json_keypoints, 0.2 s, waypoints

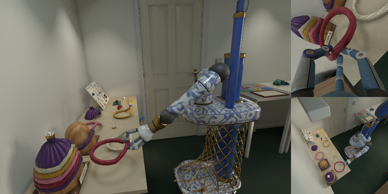R 593 317 138, 79 -11 -60, -59 9 -80, 23, tips 0 -29 148, 12 9 147, -12 8 147. Base. Camera 544 1010 610, -7 -95 -30, -99 10 -7
{"arm": {"points": [497.9, 330.6, 209.3, 605.8, 315.4, 154.7, 580.4, 319.1, 120.4], "thumb": [0.0, -29.2, 147.5], "index": [11.6, 8.7, 147.2], "middle": [-12.2, 8.3, 147.2]}, "base": [0.0, 0.0, 0.000]}

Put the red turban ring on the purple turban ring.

{"arm": {"points": [500.8, 326.1, 212.9, 604.4, 311.2, 152.5, 587.8, 313.7, 130.0], "thumb": [0.0, -21.4, 145.4], "index": [12.5, 4.5, 146.7], "middle": [-13.0, 3.2, 146.4]}, "base": [-0.2, -0.1, 0.000]}
